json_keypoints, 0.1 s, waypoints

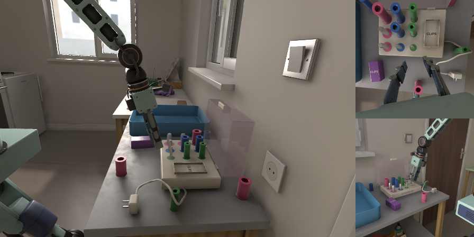R 490 141 130, 27 10 -96, 31 -95 -1, 54. Base. Camera 504 -469 415, 9 94 -32, 100 -8 5
{"arm": {"points": [457.7, 129.0, 244.6, 478.5, 175.8, 129.9, 501.5, 105.7, 129.3]}, "base": [0.0, 0.0, 0.000]}

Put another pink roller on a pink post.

{"arm": {"points": [363.5, 115.4, 228.7, 382.7, 161.7, 113.7, 405.9, 91.6, 113.0]}, "base": [-0.5, 0.3, 0.000]}
